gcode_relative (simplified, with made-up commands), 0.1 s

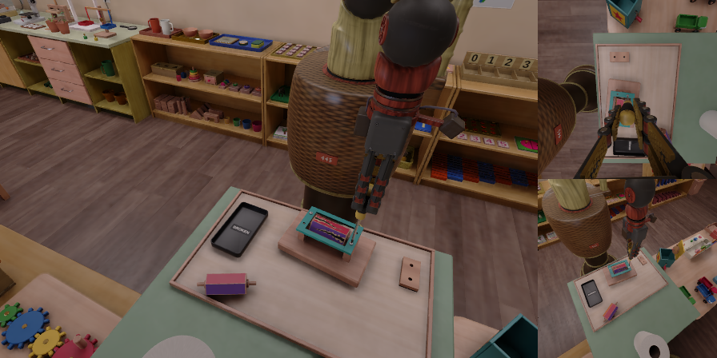R 424 144 936, -1 0 -100, 99 10 -1, 24. Camera 853 170 1312, -67 -36 -65, -47 88 0

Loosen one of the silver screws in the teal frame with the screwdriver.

G91 G1 X-1.0 Y-0.2 Z-1.1 A0.1 B-0.3 C8.1 S15.2
